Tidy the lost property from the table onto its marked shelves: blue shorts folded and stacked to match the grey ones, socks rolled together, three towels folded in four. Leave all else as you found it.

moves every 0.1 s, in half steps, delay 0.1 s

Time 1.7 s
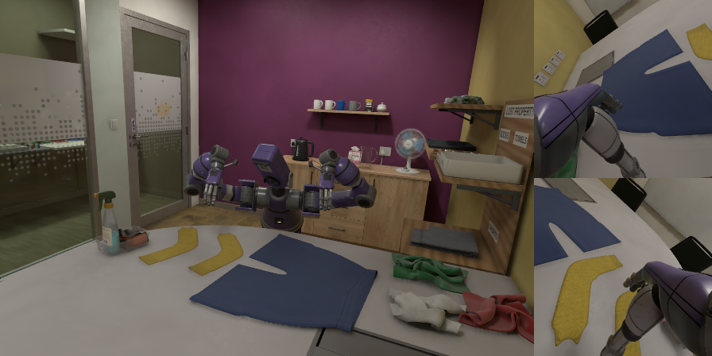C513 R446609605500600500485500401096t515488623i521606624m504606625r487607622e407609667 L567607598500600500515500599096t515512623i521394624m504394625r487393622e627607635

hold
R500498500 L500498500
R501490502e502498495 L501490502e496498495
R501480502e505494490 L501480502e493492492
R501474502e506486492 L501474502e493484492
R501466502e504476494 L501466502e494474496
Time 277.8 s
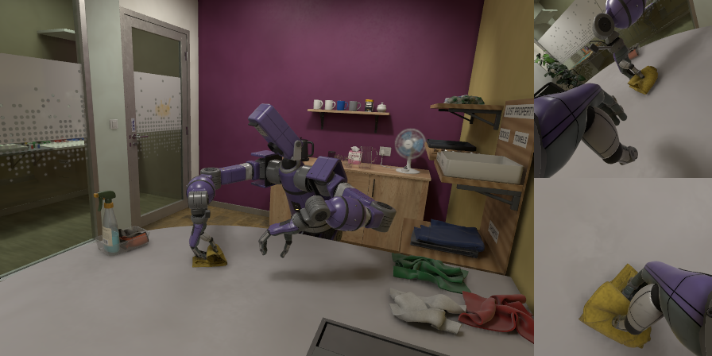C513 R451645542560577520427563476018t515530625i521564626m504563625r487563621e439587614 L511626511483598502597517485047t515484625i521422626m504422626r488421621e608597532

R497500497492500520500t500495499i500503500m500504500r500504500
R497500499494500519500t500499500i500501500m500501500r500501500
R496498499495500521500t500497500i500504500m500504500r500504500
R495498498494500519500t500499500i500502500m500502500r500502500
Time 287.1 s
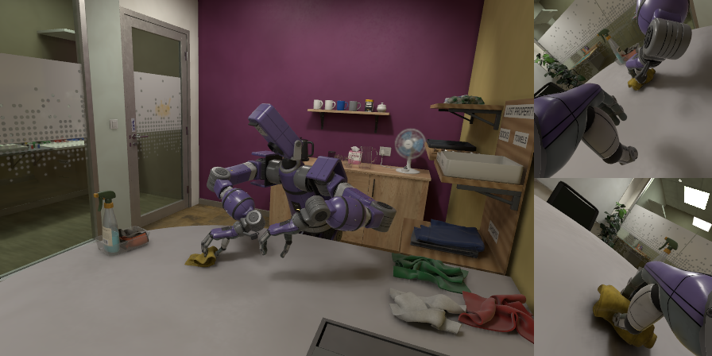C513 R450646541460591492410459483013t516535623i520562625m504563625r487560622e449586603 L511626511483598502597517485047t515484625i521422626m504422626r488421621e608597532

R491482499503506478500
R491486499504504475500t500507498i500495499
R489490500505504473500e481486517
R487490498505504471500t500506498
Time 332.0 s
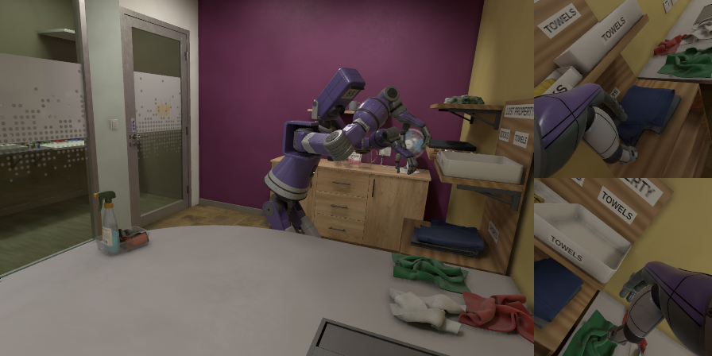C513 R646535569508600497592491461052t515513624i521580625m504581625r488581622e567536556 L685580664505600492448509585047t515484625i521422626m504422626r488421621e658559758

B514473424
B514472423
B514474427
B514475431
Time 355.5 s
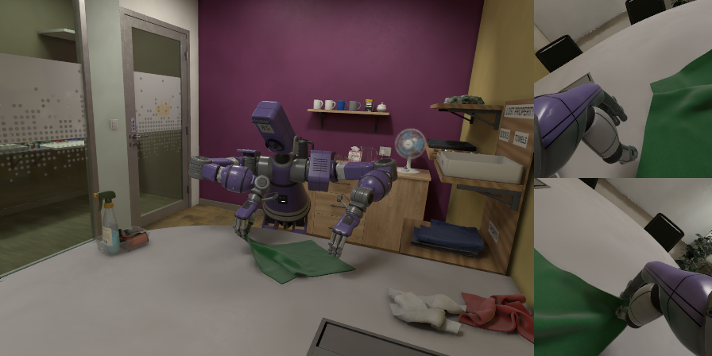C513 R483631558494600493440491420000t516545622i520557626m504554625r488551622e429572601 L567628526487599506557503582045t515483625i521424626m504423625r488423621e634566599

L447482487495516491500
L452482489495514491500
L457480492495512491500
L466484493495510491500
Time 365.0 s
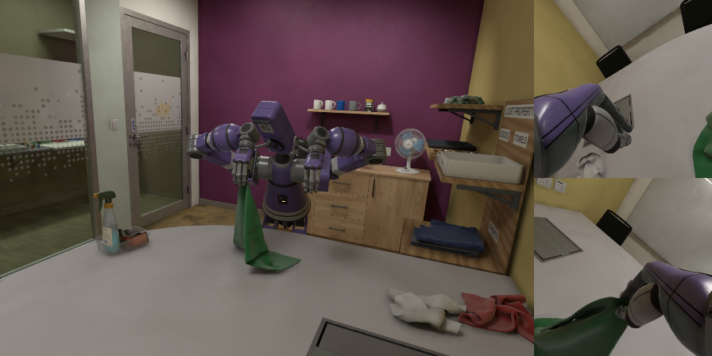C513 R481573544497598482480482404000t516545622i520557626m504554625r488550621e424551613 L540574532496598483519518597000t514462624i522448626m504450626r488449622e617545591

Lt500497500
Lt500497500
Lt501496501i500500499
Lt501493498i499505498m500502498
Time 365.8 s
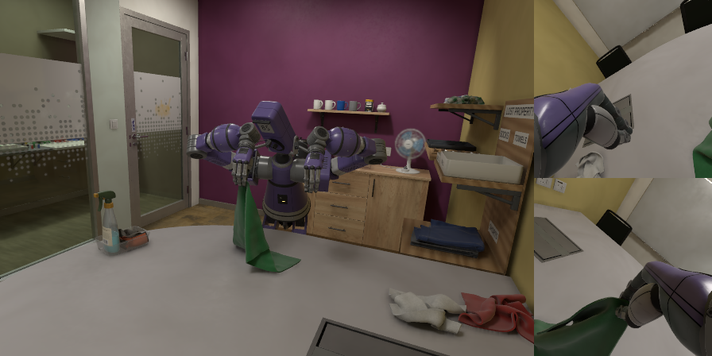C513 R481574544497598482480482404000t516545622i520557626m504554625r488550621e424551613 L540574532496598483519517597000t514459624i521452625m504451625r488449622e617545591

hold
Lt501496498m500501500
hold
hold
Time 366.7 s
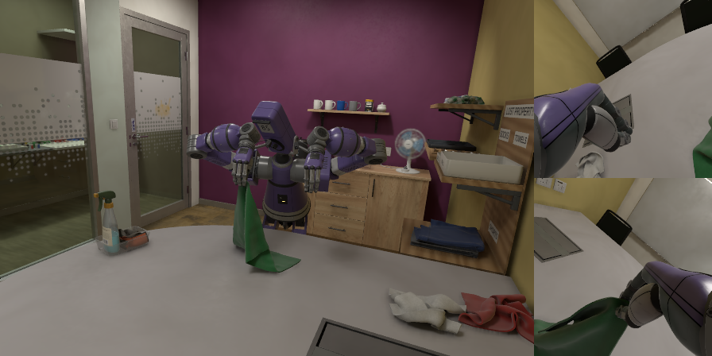C513 R481574544497598482480482404000t516545622i520557626m504554625r488550621e424551613 L540574532496598483519517597000t513461624i521452625m504451625r488449622e617545591

hold
R502500499500498500500 L503500501i501498501
R504492499500488500500 L513508502502504499500t501498499i501496501m500498500r500498500
R506482498498476501500 L527516503502508499500t501500499i501492502m500496500r500497500
R508476497497472499500 L533520503502508499500t501507500i501489501m500491500r500491500e529528511
R508476497497470499500 L533520503504508499500t501503501i500493501m500496501r500496500e529530511
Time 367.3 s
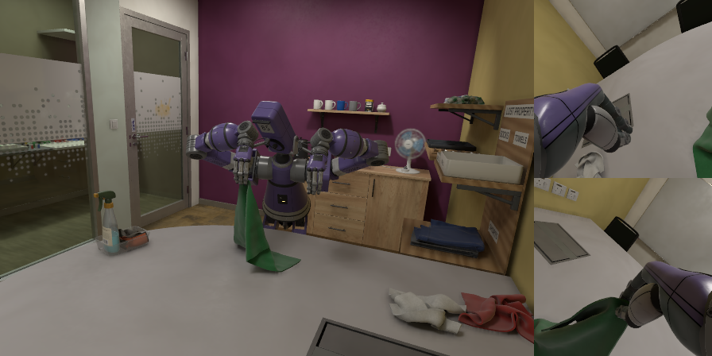C513 R482571544498598481492481402000t516545622i520557626m504554625r488550621e423552614 L544576533496599484523517596000t514461623i522449626m504448625r488447622e619547592

R505476496497470499500 L533520503504510499500t500507501i500489501m500493501r500493500
R506476498497472499500e491502510 L533520503504510499500t500503500i499496499m500497500r500497500
R508476497496472499500e491502510 L534522505504508499500t500507500i499493499m500492500r500492500
R508476497496470499500 L534522505502508499500t500501500i499500499m500498500r500498500
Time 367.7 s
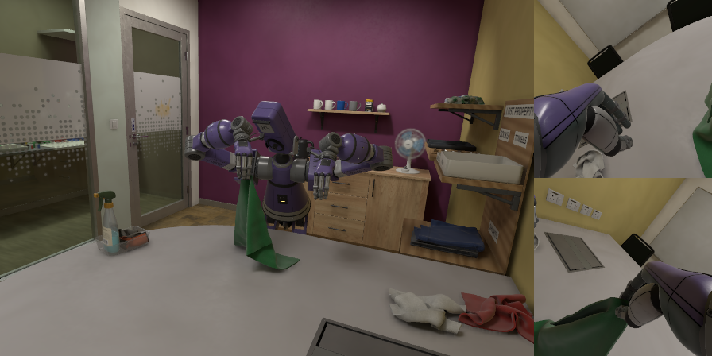C513 R484566543503598480513479403000t516545622i520557626m504554625r488550621e421553616 L551580533496599487529514595012t514467624i522439626m504441625r488440622e626553595

R507478495497470499500 L533520503502508499500t501505500i500495499m500494500r500494500
R508476497497470499500 L533520503504510499500t501502501i500498500m500497500r500498500
R508478497497470499500 L533520503504510499500t501507501i500493500m500493500r500493500
R508476497497472499500 L533520503502508499500t500502500i500498500m500497500r500498500
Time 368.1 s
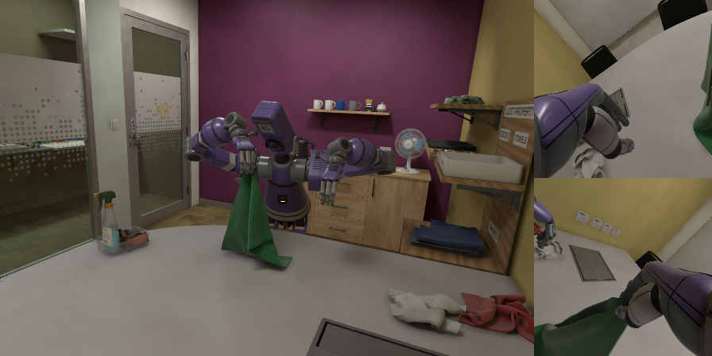C513 R485561543508597479534477409000t516545622i520557626m504554625r488550621e420554616 L558585534496599489536512593022t515472624i521435625m504435625r488434622e631558599

R508476497497472499500 L533520503502508499500t500506500i500494500m500493500r500493500
R508478497497470499500 L533520503504508499500t500501500i500499500m500499500r500499500
R507478495497472499500 L533520503504508499500t500506500i500494500m500494500r500494500
R507478495497472499500 L533520503504510499500t500505500i500495500
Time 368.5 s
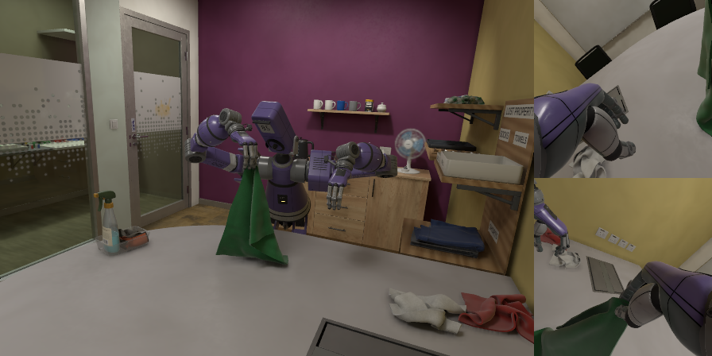C513 R487556542514597479552475418000t517545622i520557626m504554625r488550621e421555614 L565589535496600491541510591032t515476625i521430626m504430625r488429622e636563603

R504484499497470499500 L531520504502510499500r500496500
R497490499499470498500e506506492 L529520505502510499500
R496492499500470500500 L528520507504512499500
R497492499500472500500 L528520507504512499500
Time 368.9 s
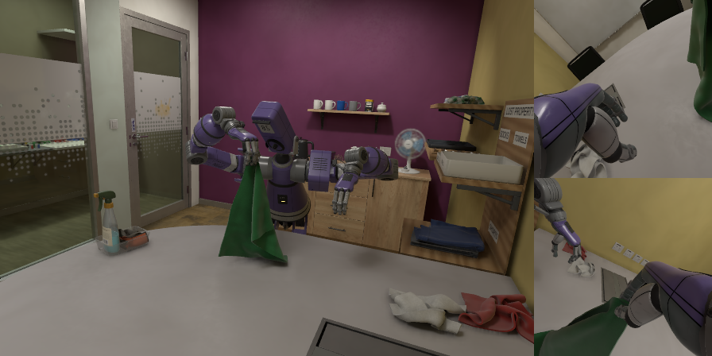C513 R488553542519597482569474432000t517545622i520557626m504554625r488550621e423557611 L572594536497600493548508587041t515481625i521425626m504425625r488425622e639567608

R497494499500472500500 L527520505501510497500
R496494499500472500500 L527520505501510497500
R496492499500472500500m500490495 L527520505504512499500
R498492501500472500500 L528520507504512499500
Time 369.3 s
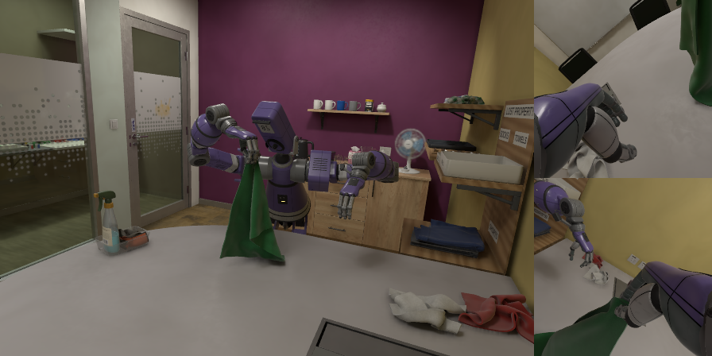C513 R487551542522596486581474448000t517546622i520557626m504554625r488550621e426558608 L578598537498600495556506583041t515481625i521425626m504425625r488425622e642571612

R498494501500470500500 L528520507502512499500
R497494499500470500500i500475488 L527520505501512497500
R496492499501470502500 L527520505503512497500
R496492499501470502500 L527520505504510499500
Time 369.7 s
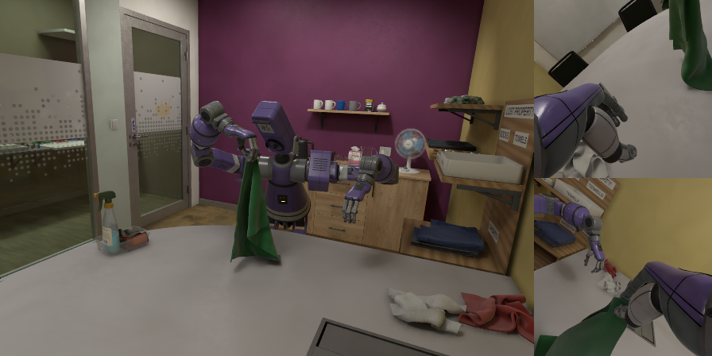C513 R487550542525596491591473467000t517546622i520557626m503552624r488550621e431557604 L584602539498600497563503578041t515481625i521425626m504425625r488425622e643574615

R497492499500472500500 L528520507502510499500
R497492499500472500500 L528520507501512497500
R497492499501472502500 L528520507503512497500
R497494499501474502500 L525518506504510499500
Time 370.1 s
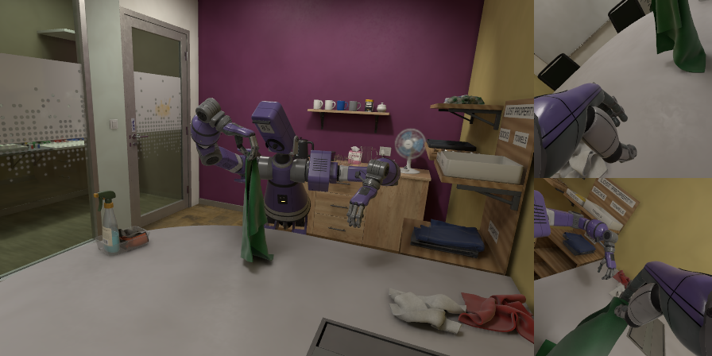C513 R486548542526596496596474488000t518546622i520557626m503552624r488550621e439554599 L590607540500600499569501572041t515481625i521425626m504425625r488425622e645576618

R500496500500484500500t503531481 L516512503502506499500
R500498500500494500500
R498500501
R498500501501500502500
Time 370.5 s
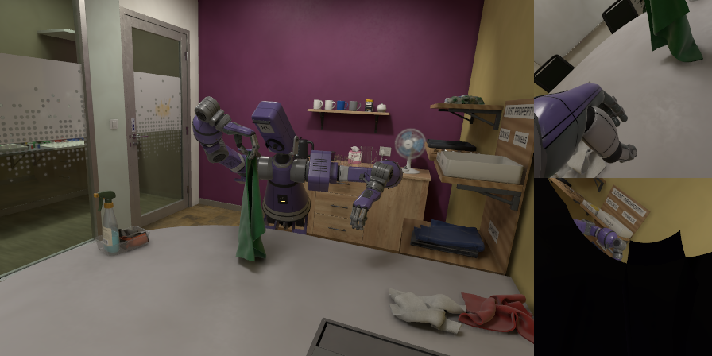C513 R486547542526596499596474498000t518546622i520557626m503552624r488550621e446551597 L593609541500600500572500569041t515481625i521425626m504425625r488425622e645577619

R500500500
hold
hold
hold
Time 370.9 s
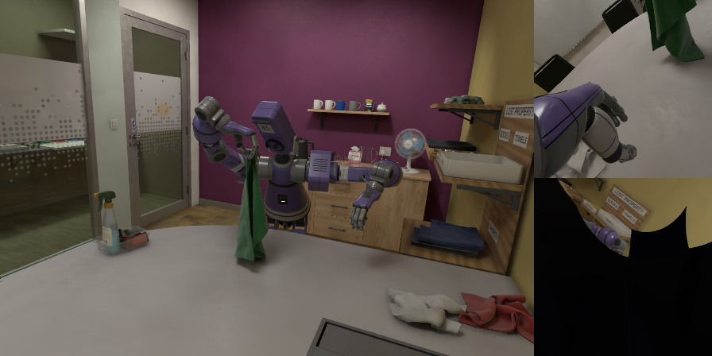C513 R486547542526597499597474497000t518546622i520557626m503552624r488550621e447550597 L593609541500600500572500569041t515481625i521425626m504425625r488425622e645577619

hold
hold
hold
hold
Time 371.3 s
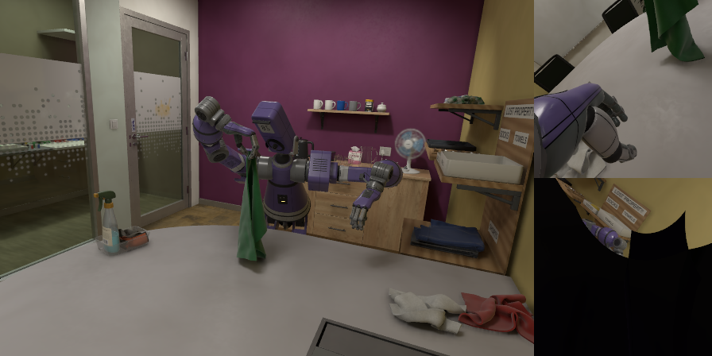C513 R486547542526597499597474497000t518546622i520557626m503552624r488550621e447550597 L593609541500600500572500569041t515481625i521425626m504425625r488425622e645577619

hold
hold
hold
hold
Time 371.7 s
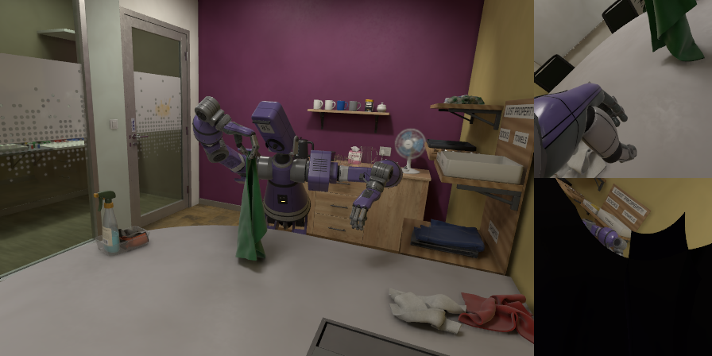C513 R486547542526597499597474497000t518546622i520557626m503552624r488550621e447550597 L593609541500600500572500569041t515481625i521425626m504425625r488425622e645577619

hold
hold
hold
hold
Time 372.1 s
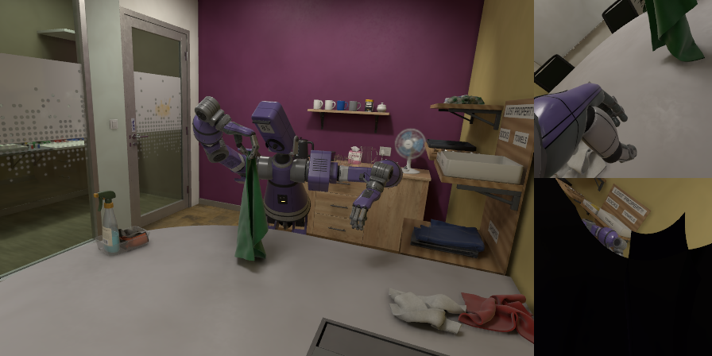C513 R486547542526597499597474497000t518546622i520557626m503552624r488550621e447550597 L593609541500600500572500569041t515481625i521425626m504425625r488425622e645577619

hold
hold
hold
hold
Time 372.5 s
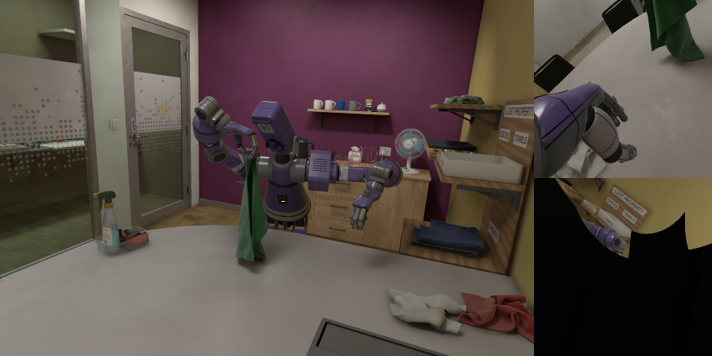C513 R486547542526597499597474497000t518546622i520557626m503552624r488550621e447550597 L593609541500600500572500569041t515481625i521425626m504425625r488425622e645577619

hold
hold
hold
hold
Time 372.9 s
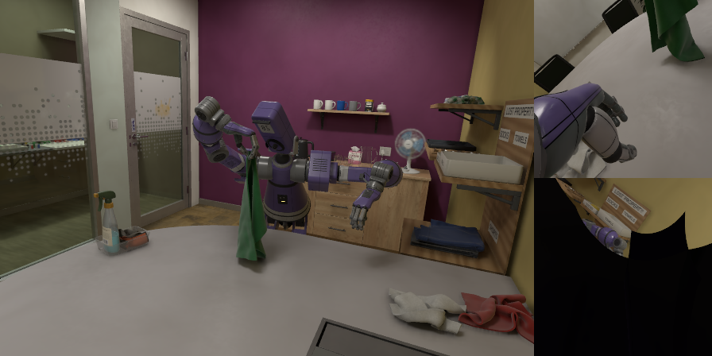C513 R486547542526597499597474497000t518546622i520557626m503552624r488550621e447550597 L593609541500600500572500569041t515481625i521425626m504425625r488425622e645577619

hold
hold
hold
hold
L503500501
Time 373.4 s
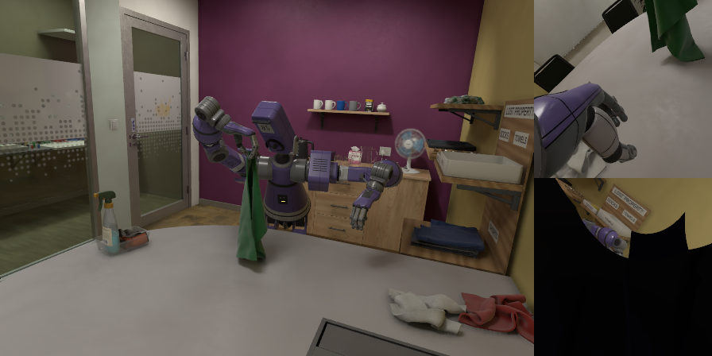C513 R486547542526597499597474497000t518546622i520557626m503552624r488550621e447550597 L593609541500600500572500569041t515481625i521425626m504425625r488425622e645577619

L504500501
L504498501
L504498501
L504498501500498500500
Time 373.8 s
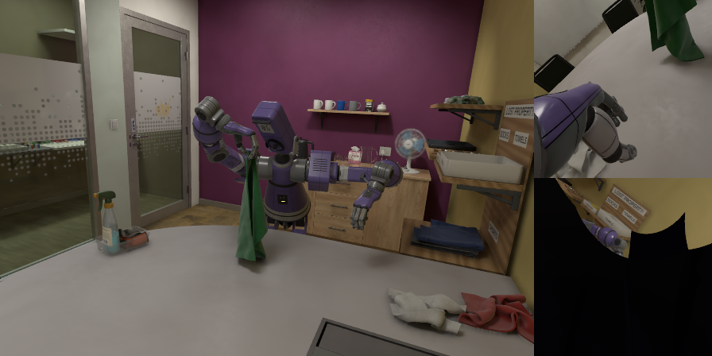C513 R486547542526597499597474497000t518546622i520557626m503552624r488550621e447550597 L594608541500600500572500569041t515481625i521425626m504425625r488425622e645578619

L507500502
L507500502499498498500
L507500502
L507500502500498500500
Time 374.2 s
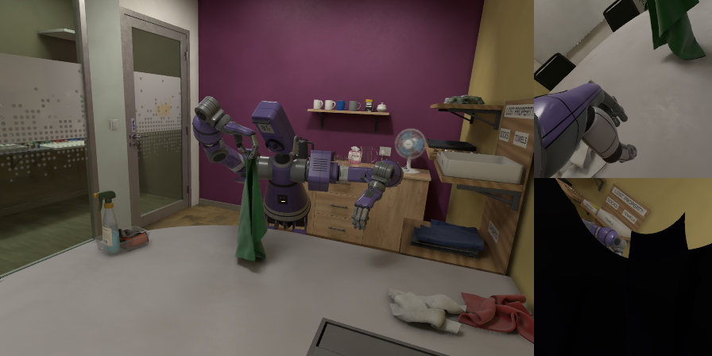C513 R486547542526597499597474497000t518546622i520557626m503552624r488550621e447550597 L595608541501600500571499570041t515481625i521425626m504425625r488425622e646578620

L506500500
L506500500500498500500
L505500502500498500500
hold
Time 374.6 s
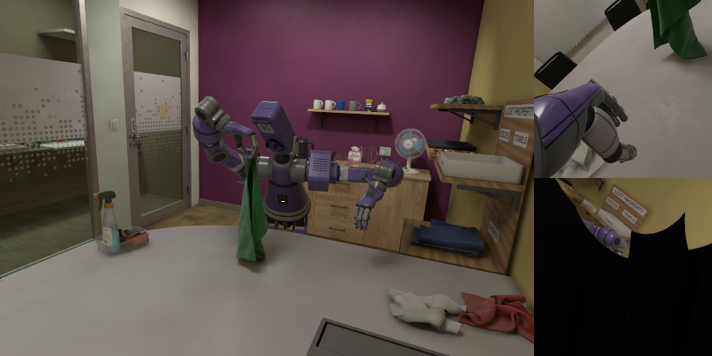C513 R486547542526597499597474497000t518546622i520557626m503552624r488550621e447550597 L596608541501600500570500571041t515481625i521425626m504425625r488425622e646578621

L503502501
L502502499501500502500
L500502500e501502502
L498502501e500500500
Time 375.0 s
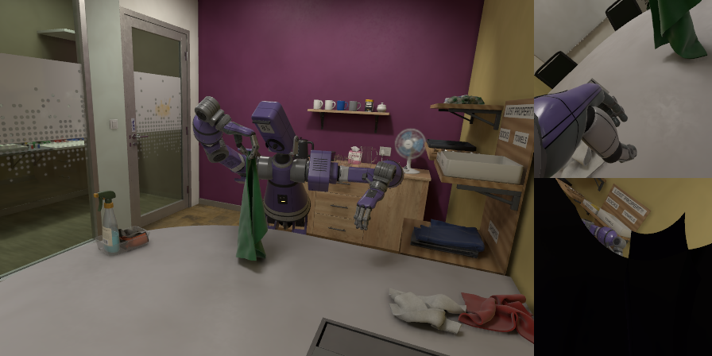C513 R486547542526597499597474497000t518546622i520557626m503552624r488550621e447550597 L597609542500600500570500572041t515481625i521425626m504425625r488425622e646579621

L496502499e500500500
Le499498498
L496500499500502500500e499498498
L493500498e499496498
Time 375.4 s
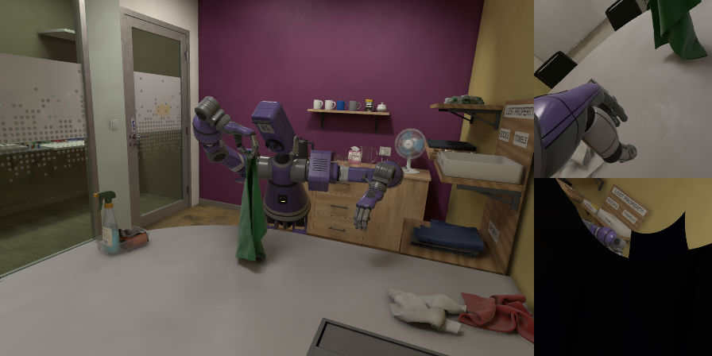C513 R486547542526597499597474497000t518546622i520557626m503552624r488550621e447550597 L596609541500600500570500571041t515481625i521425626m504425625r488425622e646579621

L493500498e499496496
L493500498500502500500e501498496
L493500498e499498496
L493500498500502500500e501496496
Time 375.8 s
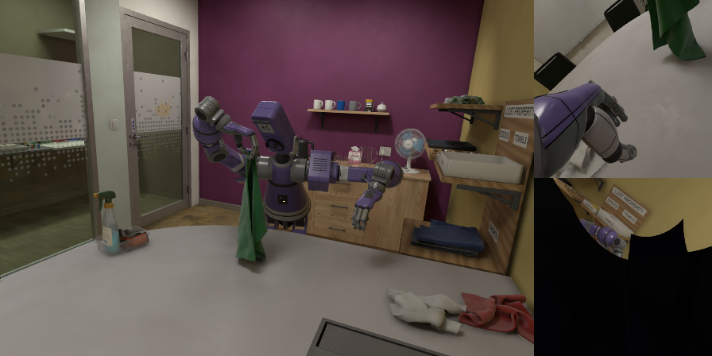C513 R486547542526597499597474497000t518546622i520557626m503552624r488550621e447550597 L595609541500600500571500570041t515481625i521425626m504425625r488425622e646578620

L495498498500502500500e497496497
L496498499500502500500e497496497
L496498499e497498497
L496500499500502500500e497498499
